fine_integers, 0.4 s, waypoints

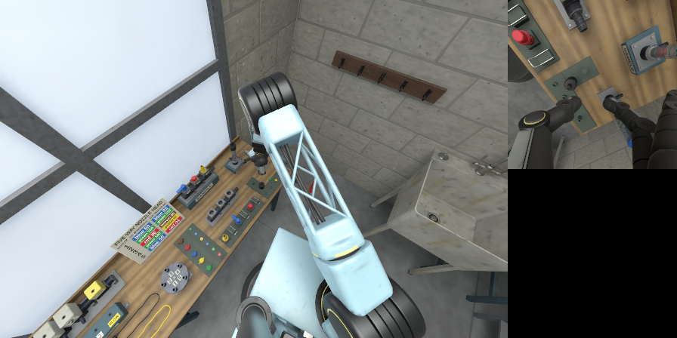R 559 485 170, 4 6 -100, 66 75 8, 37, tips 0 -31 176, 30 123 158, 0 29 178, -30 123 158. Base. Head 27 59. Camera -1 234 1172, 46 23 -86, 45 -89 0
55872,48545,16978,11063,29181,1156,3724,0,-3138,17593,3034,12346,15818,0,2916,17790,-3034,12346,15818,0,0,0,4634,10313

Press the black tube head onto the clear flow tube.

52220,43948,10322,11026,29238,709,3682,0,-3192,17604,3034,12519,15642,0,2927,17784,-3034,12519,15642,-10,0,3,4616,10310
